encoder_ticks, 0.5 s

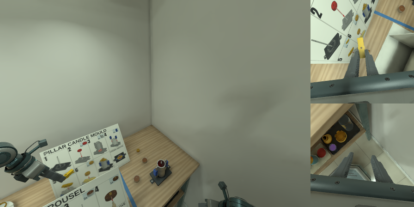R joints 16 59 -58 131 -153 69 76, 407 -258 782, 33 16 -93, -11 -97 -20, 56. L joints 78 99 -93 124 -89 59 4, 405 493 988, 22 -24 -94, -33 -93 16, 17. Torso joints 793. Base. Camera 144 7 1549, 89 5 -45, 6 -100 0
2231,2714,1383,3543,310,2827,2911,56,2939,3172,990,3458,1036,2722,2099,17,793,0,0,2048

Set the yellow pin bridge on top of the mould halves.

2230,2715,1383,3543,310,2827,2911,56,2938,2966,1047,3539,929,2781,2296,0,793,0,0,2048
